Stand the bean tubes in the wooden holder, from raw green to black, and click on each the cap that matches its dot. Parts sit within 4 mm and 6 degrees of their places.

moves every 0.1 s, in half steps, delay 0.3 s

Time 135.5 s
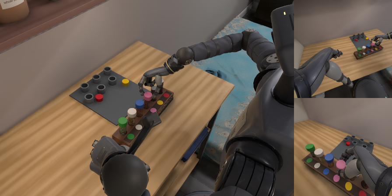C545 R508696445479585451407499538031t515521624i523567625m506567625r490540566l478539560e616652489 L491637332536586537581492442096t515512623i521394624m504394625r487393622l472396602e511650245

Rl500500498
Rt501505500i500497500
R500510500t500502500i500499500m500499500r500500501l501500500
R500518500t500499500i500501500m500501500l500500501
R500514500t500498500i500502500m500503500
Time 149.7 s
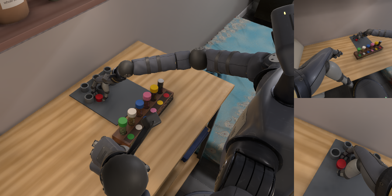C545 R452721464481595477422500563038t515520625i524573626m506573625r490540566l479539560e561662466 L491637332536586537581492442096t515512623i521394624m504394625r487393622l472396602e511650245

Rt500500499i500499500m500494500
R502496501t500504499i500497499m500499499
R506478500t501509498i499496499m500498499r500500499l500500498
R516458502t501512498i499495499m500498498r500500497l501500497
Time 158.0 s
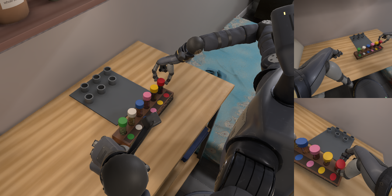C545 R523697470487596474412500547034t515520625i524570626m506568626r490540563l479540557e630641489 L491637332536586537581492442096t515512623i521394624m504394625r487393622l472396602e511650245

R522430516l500500501
R542422529r500500501
R565430542
R579446550
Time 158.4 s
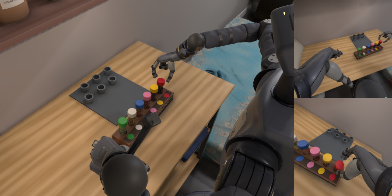C545 R524691470487596474412500547047t515515625i524578626m506577626r490540565l478540558e631639489 L491637332536586537581492442096t515512623i521394624m504394625r487393622l472396602e511650245

R573464548
R557480539
R529492523
R510498508
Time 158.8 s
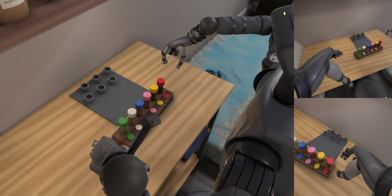C545 R536677478487596474412500547048t515515625i524578626m506578626r490540566l478539559e645632484 L491637332536585537581492442096t515512623i521394624m504394625r487393622l472396602e511650245

hold
hold
hold
hold
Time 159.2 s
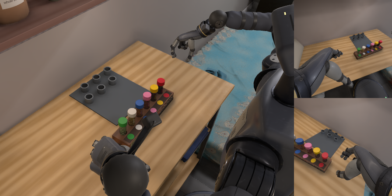C545 R544674484487596474412500547048t515515625i524578626m506578626r490540566l478540559e653628481 L491637332536586537581492442096t515512623i521394624m504394625r487393622l472396602e511650245

hold
hold
hold
hold
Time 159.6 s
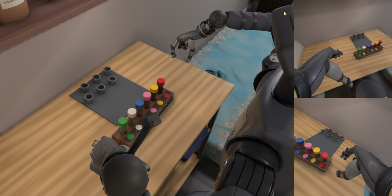C545 R544674484487596474412500547048t515515625i524578626m506578626r490540566l478540559e653628481 L491637332536586537581492442096t515512623i521394624m504394625r487393622l472396602e511650245

hold
hold
hold
hold
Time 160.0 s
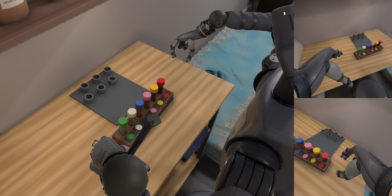C545 R544674484487596474412500547048t515515625i524578626m506578626r490540566l478540559e653628481 L491637332536586537581492442096t515512623i521394624m504394625r487393622l472396602e511650245

done
